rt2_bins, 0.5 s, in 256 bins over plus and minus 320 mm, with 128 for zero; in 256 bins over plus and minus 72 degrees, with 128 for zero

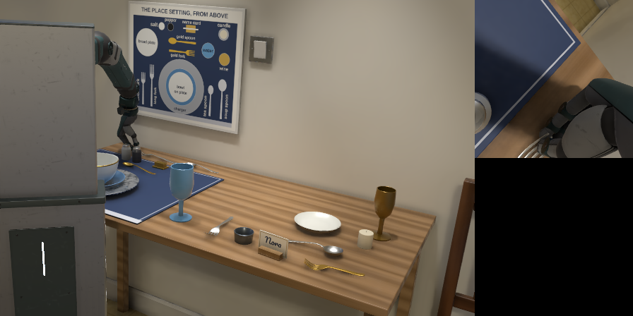R 671 -269 20, -29 -49 -83, 65 54 -54, 0, tips 15 40 124, 21 52 125, 4 54 125. Base. Camera -1247 -109 583, 92 -27 -29, -27 -96 6

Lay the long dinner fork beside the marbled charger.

0 128 128 142 128 128 128 254 128 129 128 128 127 128 128 127 128 128 128 128
